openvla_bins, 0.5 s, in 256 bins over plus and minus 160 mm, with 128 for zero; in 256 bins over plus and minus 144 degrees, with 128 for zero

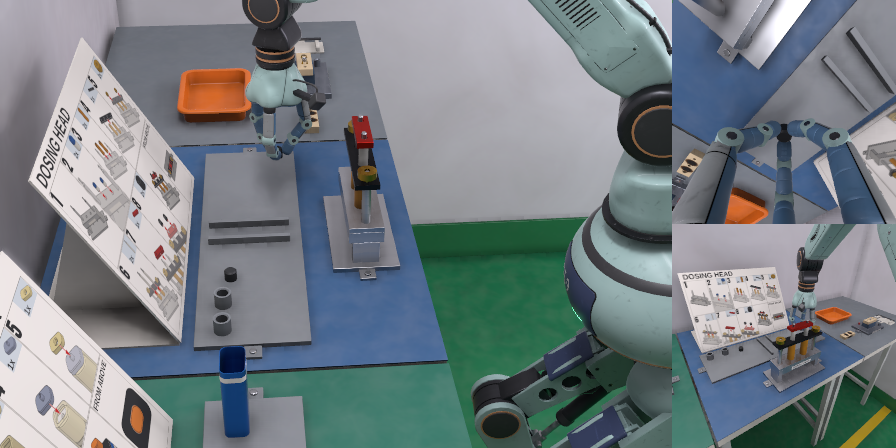R -94 -123 1467, -1 82 57, -96 16 -24, 12, tips 0 -13 146, 12 7 146, -14 8 146. Camera 811, 1 -83 -56

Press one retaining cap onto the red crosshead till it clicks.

177 91 65 128 113 118 0 128 128 128 128 128 128 128 128 128
